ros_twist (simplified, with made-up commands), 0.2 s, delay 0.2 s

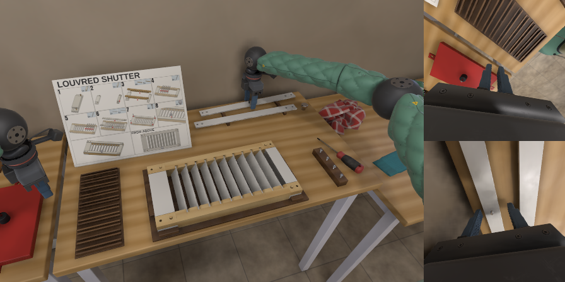R 1019 -253 28, -1 0 -100, -100 -3 1, 56. L 648 481 162, 0 0 -100, -92 -38 0, 14. Base. Camera 139 193 736, 68 -21 -70, -29 -96 1

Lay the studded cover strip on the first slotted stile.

right_twist: {linear: {x: -0.004, y: 0.001, z: -0.005}, angular: {x: 0.00, y: 0.00, z: 0.00}}
right_gripper: {position: 0.056}
left_twist: {linear: {x: -0.002, y: 0.001, z: 0.001}, angular: {x: 0.00, y: 0.00, z: 0.00}}
left_gripper: {position: 0.014}
cmd_vel: {linear: {x: 0.000, y: 0.000}, angular: {z: 0.00}}
